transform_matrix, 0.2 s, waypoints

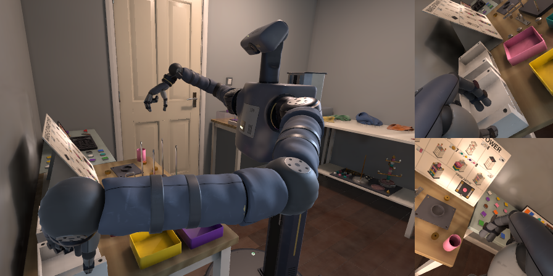R 420 -430 268, 0 0 -100, 99 17 0, 59, tips 15 10 124, 24 84 125, 6 84 125, -10 40 66, -21 39 60. L 622 359 102, 5 -13 -99, -33 93 -14, 30, tips 15 -24 124, 23 -69 125, 7 -69 125, -10 -40 66, -21 -39 59. Base. Camera 517 763 437, -29 -92 -26, -96 29 3
right matrix: -0.168 0.986 0.004 0.420 0.986 0.168 -0.001 -0.430 -0.002 0.004 -1.000 0.268; gripper: 0.059; thumb: 0.015 0.010 0.124; index: 0.024 0.084 0.125; middle: 0.006 0.084 0.125; ring: -0.010 0.040 0.066; little: -0.021 0.039 0.060
left matrix: -0.942 -0.333 0.050 0.622 -0.337 0.932 -0.132 0.359 -0.002 -0.141 -0.990 0.102; gripper: 0.030; thumb: 0.015 -0.024 0.124; index: 0.023 -0.069 0.125; middle: 0.007 -0.069 0.125; ring: -0.010 -0.040 0.066; little: -0.021 -0.039 0.059
base: 0.000 0.000 0.000

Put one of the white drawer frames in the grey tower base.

right matrix: -0.168 0.986 0.005 0.420 0.986 0.168 -0.001 -0.430 -0.002 0.004 -1.000 0.268; gripper: 0.060
left matrix: -0.941 -0.334 0.049 0.626 -0.337 0.932 -0.131 0.358 -0.002 -0.140 -0.990 0.080
